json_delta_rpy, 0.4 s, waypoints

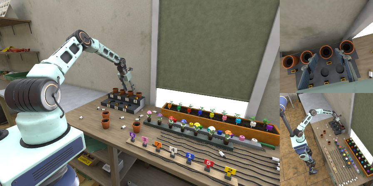R 766 144 142, 42 1 -91, 1 -100 0, 71. Base. Camera -146 -483 516, 81 47 -35, 50 -87 -1

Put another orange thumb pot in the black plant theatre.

{"arm": {"position": {"x": -142.5, "y": 2.2, "z": -5.5}, "rotation": {"roll": -0.1, "pitch": 0.1, "yaw": -0.1}}, "base": {"forward": -0.1, "left": 0.0, "turn_left": 0.0}}
